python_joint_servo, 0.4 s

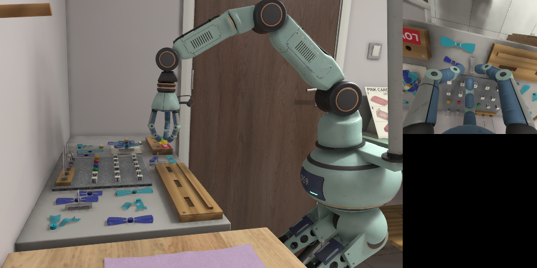R joints 6 31 79 1 58 -80, 555 -55 92, 1 0 -100, 27 96 0, 23, tips 0 -20 147, 17 9 147, -17 9 147. Torso joints 177. Base. Camera 687 1004 314, -23 -95 -19, -97 23 4
arm.servo_j([0.097, 0.550, 1.387, 0.023, 1.011, -1.400])
arm.gripper.move(0.023)
arm.move_thumb(0.000, -0.020, 0.147)
arm.move_index(0.017, 0.009, 0.147)
arm.move_middle(-0.017, 0.009, 0.147)
torso.move(0.177)
base.move(0.000, 0.000, 0.000)

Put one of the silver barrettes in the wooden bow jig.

arm.servo_j([0.071, 0.638, 1.306, 0.017, 1.003, -1.363])
arm.gripper.move(0.024)
arm.move_index(0.017, 0.010, 0.147)
arm.move_middle(-0.017, 0.010, 0.147)
